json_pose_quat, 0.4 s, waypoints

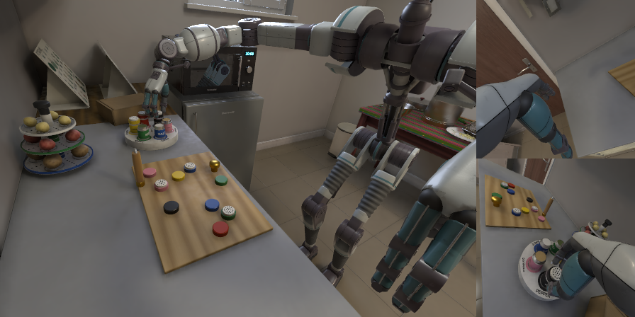R 680 -624 920, 0 0 -100, 82 58 0, 45, tips 21 27 153, 30 92 154, 6 92 154. L 721 318 1079, 0 0 -100, -100 0 0, 119, tips 22 14 152, 30 -130 154, 6 -130 154. Base. Camera 1030 312 1311, -56 -63 -53, -78 61 10
{"right": {"position": [0.680, -0.624, 0.920], "rotation": [0.000, 0.459, 0.889, 0.002], "gripper": 0.045, "thumb": [0.021, 0.027, 0.153], "index": [0.030, 0.092, 0.154], "middle": [0.006, 0.092, 0.154]}, "left": {"position": [0.721, 0.318, 1.079], "rotation": [0.000, 0.707, -0.707, 0.000], "gripper": 0.119, "thumb": [0.022, 0.014, 0.152], "index": [0.030, -0.130, 0.154], "middle": [0.006, -0.130, 0.154]}, "base": [0.000, 0.000, 0.000]}

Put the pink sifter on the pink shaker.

{"right": {"position": [0.688, -0.564, 0.947], "rotation": [0.000, 0.445, 0.895, 0.002], "gripper": 0.052, "thumb": [0.021, 0.022, 0.153], "index": [0.030, 0.095, 0.154], "middle": [0.006, 0.095, 0.154]}}
